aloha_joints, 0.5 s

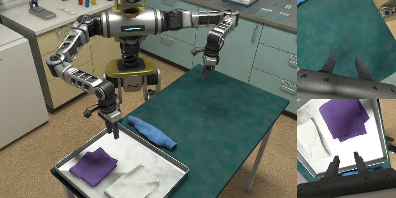R joints 78 28 -79 73 -102 84 -76, 560 -145 142, 11 8 -99, -86 -49 -13, 40. L joints 117 91 -113 131 97 -91 -63, 293 330 203, -2 -10 -99, -97 22 -1, 51. Torso joints 479. Base. Camera 1441 -152 1003, -78 14 -62, 17 99 1
[2.042, 1.595, -1.968, 2.289, 1.699, -1.582, -1.095, 0.46, 1.368, 0.495, -1.382, 1.278, -1.784, 1.472, -1.322, 0.37, 0.479, 0.000, 0.000, 0.000]

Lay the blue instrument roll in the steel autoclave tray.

[2.040, 1.608, -1.963, 2.292, 1.697, -1.588, -1.095, 0.46, 1.386, 0.355, -1.393, 1.144, -1.782, 1.468, -1.392, 0.37, 0.479, -0.003, 0.000, -0.068]
